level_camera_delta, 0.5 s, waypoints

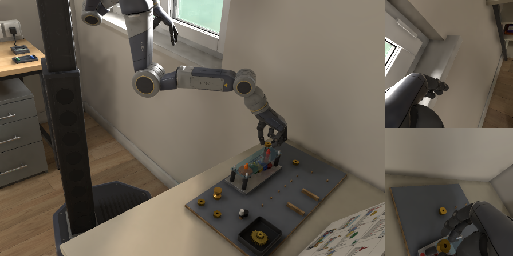R 301 578 881, 0 100 0, 99 0 -11, 22, tips 13 27 124, 24 64 125, 6 64 124, -9 40 58, -22 41 53. L -107 419 1399, -17 98 -1, -98 -17 -7, 96, tips 15 12 123, 21 -106 124, 4 -106 125, -13 -107 122, -28 -104 102. Base. Camera 671, 4 53 85, 100 -8 0

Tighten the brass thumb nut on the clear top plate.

R500501500501387500499t500501500i500500500m500500500r499500504l501499504 L500500500500500500500 B500500500
